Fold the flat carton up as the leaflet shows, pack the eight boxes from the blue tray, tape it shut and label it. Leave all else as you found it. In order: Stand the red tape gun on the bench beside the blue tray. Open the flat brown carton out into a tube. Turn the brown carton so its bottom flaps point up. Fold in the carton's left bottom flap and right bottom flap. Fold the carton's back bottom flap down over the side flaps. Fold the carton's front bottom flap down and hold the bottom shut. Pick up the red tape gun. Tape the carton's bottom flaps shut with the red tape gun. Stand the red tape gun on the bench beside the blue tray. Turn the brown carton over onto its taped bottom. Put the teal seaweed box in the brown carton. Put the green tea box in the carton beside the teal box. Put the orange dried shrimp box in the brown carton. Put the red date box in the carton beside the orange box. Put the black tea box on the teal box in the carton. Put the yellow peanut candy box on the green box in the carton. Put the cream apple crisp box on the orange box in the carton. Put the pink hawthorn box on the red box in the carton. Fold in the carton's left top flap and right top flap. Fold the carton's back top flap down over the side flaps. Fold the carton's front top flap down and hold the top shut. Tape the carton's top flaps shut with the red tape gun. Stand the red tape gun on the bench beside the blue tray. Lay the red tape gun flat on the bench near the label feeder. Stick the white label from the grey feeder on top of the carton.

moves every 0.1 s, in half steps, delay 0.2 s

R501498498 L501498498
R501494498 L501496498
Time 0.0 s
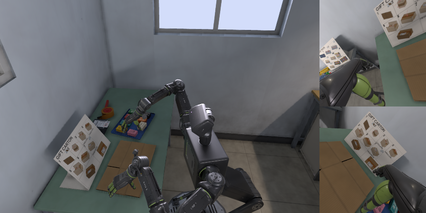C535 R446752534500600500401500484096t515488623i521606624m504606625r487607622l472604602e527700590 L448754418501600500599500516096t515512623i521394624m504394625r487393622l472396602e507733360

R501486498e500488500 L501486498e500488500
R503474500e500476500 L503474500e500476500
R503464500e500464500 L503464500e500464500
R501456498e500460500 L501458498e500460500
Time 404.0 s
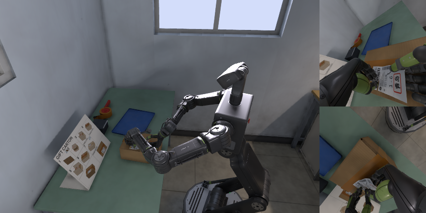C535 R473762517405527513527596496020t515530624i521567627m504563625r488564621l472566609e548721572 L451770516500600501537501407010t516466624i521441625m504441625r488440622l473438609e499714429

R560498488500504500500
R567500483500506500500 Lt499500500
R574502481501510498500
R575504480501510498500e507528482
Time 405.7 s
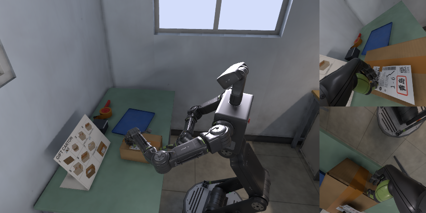C535 R498779510406527521526596493018t515530624i521564626m504563625r488564621l472566609e559742568 L451770516500600501537501407010t515466624i521441625m504441625r488440622l473438609e499715430

L557510488t502503501
L561510486t504505502
L561510486t506507502
L559508487t505507502
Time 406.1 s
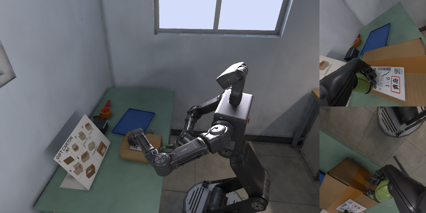C535 R497779510406527521527596493018t515530624i521564626m504563625r488564621l472566609e559742568 L459770514499600501538502407006t511462623i521441625m504441625r488440622l473438609e501714423

L557508488t506508502
L552506489t505508502
L531492495t505508502
L506478502e495486503
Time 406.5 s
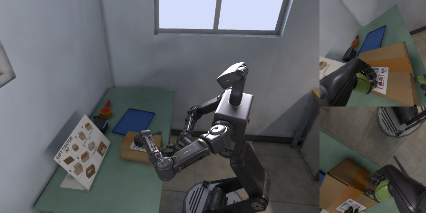C535 R498779510406527521527596493018t515530624i521564626m504563625r488564621l472566609e559742568 L470770511499600501537502407007t514463624i521441625m504441625r488440622l473438609e504714417

L474474515t500502501
L452480525t497497499
L442490532t497496499
L437496534t498496499
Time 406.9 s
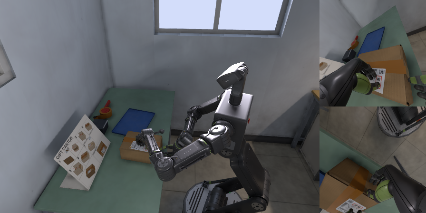C535 R498779510406527521527596493018t515530624i521564626m504563625r488564621l472566609e559742568 L468767513500600501537501407014t518470626i521441625m504441625r488440622l473438609e501713421

L440502530
L445504527
L463516519
L488528508
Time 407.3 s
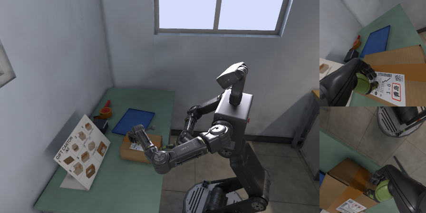C535 R497779510406527521527596493018t515530624i521564626m504563625r488564621l472566609e559742568 L455767520500600501537501407010t515466625i521441625m504441625r488440622l473438609e498714432

L517522499
L538508493
L549508492e508498472
L550508490t502504501e508496472
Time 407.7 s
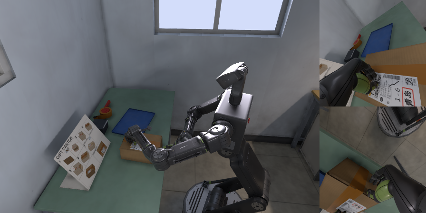C535 R498779510406527521527596493018t515530624i521564626m504563625r488564621l472566609e559742568 L453770521499600501537501407007t513463624i521441625m504441625r488440622l473438609e498716432

L550508490
L552508489t503506501
L552508489
L552508489t503507502
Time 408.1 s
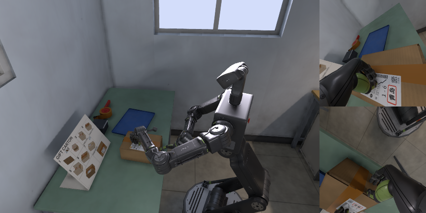C535 R498779510406527521527596493018t515530624i521564626m504563625r488564621l472566609e559742568 L462770519499600501537502407006t513462623i521441625m504441625r488440622l473438609e500715426

L552508489
R504496501 L549504489t503506502
R514494499 L533490492t503507502
R524490497 L517470496
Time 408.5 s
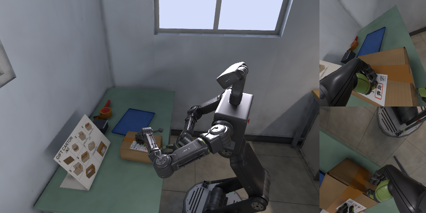C535 R498779510406527521527596493018t515530624i521564626m504563625r488564621l472566609e559742568 L472770517499600501537502407008t514464624i521441625m504441625r488440622l473438609e502715421

R531488495 L506454500t500501500
R529488496 L504454501t498497499
R518492497 L504472501t498496499
hold
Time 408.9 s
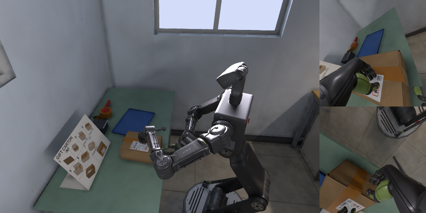C535 R502777509406527521527596493018t515530624i521564626m504563625r488564621l472566609e559743568 L474764516500600501538501407013t517469625i521441625m504441625r488440622l473438609e502712420

hold
L502498501
hold
hold
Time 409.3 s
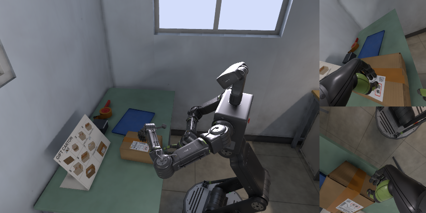C535 R504777509406527521527596493018t515530624i521564626m504563625r488564621l472566609e559743568 L474762516500600501538501407010t515466625i521441625m504441625r488440622l473438609e502712420

L503496503
hold
hold
L504498501
hold
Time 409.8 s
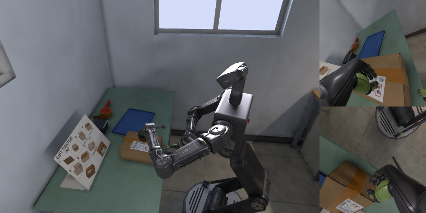C535 R504777509406527521527596493018t515530624i521564626m504563625r488564621l472566609e559743568 L474762516500600501537501407010t515466625i521441625m504441625r488440622l473438609e501712420

hold
R527474515t500488500i500511500m500512500r500512500l500512500 L508474472t500511500i500488500m500488500r500490499l500490500
R551452530t500484500i500516500m500516500l500515500 L513452445t500520500i500480500m500485500r500483500l500483501
R561444533r500512500l500514500 L515442436t500518500m500484500r500485500
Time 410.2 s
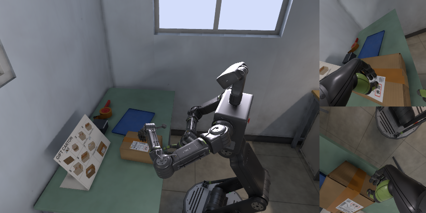C535 R506775510406528521527596493022t515529624i521566626m504565625r488566621l472568609e560743569 L475760514500600501537501407014t515468625i521439625m504439626r488438622l472437609e502711418

R561446533r500508500 L516444438m500489500r500488500l500488500
R560446535 L515444436
R554448532 L514450441
R534466521 L509468465
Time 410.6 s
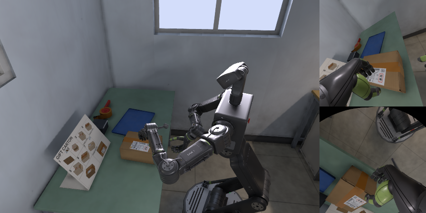C535 R518763516406527521527596493049t515515624i521580626m504579625r488579621l472582609e561741576 L478748500499600501538501407049t515485625i521421625m504422626r488421622l472419610e509704405

L503488490
L502498501
hold
hold
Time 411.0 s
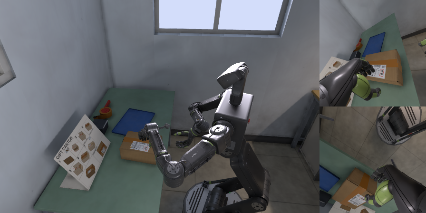C535 R522759519406527521527596493050t515514624i521580626m504579625r488580621l472582609e561741578 L478744495500600501537501407050t515486625i521421625m504421626r488420622l472418610e511702402

R504498501
hold
R504498501
R504498501
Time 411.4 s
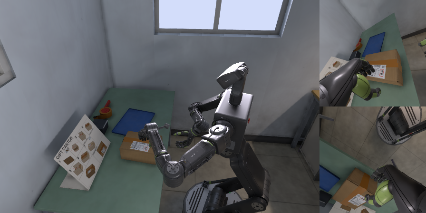C535 R523759519406527521526596493050t515514624i521580626m504579625r488580621l472582609e561741578 L478744495500600501537501407050t515486625i521421625m504421626r488420622l472418610e511702402

hold
hold
hold
hold
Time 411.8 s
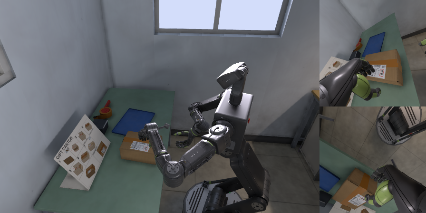C535 R523759519406527521527596493050t515514624i521580626m504579625r488580621l472582609e561741578 L478744495500600501537501407050t515486625i521421625m504421626r488420622l472418610e511702402

hold
hold
hold
hold
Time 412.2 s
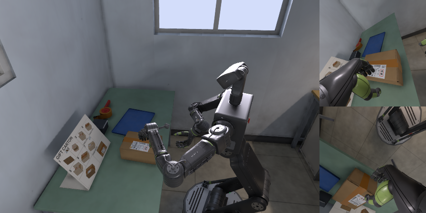C535 R523759519406527521527596493050t515514624i521580626m504579625r488580621l472582609e561741578 L478744495500600501537501407050t515486625i521421625m504421626r488420622l472418610e511702402

done
